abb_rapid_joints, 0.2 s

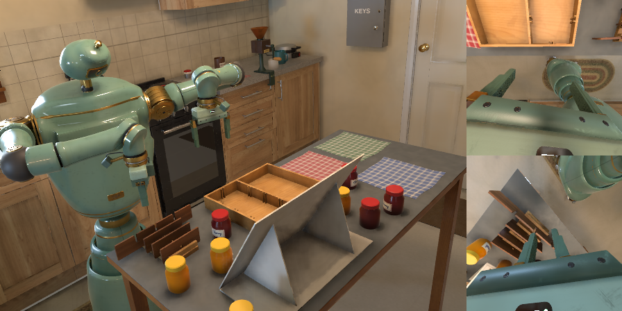R joints 101 7 -87 94 129 -114 50, 435 38 137, 0 0 -100, -96 26 0, 30. L joints 159 80 -128 135 153 -121 95, 325 338 217, 0 0 -100, 0 -100 0, 110. Torso joints 296. Base. Camera 1498 -209 716, -81 43 -40, 50 86 -9
T_ROB_R: MoveAbsJ [100.7,7.4,-86.8,94.4,129.4,-113.5,49.8], vmax, fine, tool0;
T_ROB_R: g_MoveTo 30.0;
T_ROB_L: MoveAbsJ [158.5,79.5,-128.3,135.0,152.8,-121.4,95.1], vmax, fine, tool0;
T_ROB_L: g_MoveTo 110.0;
Set_torso [296.3];
Set_base [0.0,0.0,0.0];

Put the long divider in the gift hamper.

T_ROB_R: MoveAbsJ [97.8,6.6,-85.5,92.0,127.4,-115.2,40.4], vmax, fine, tool0;
Set_base [0.1,0.0,0.0];
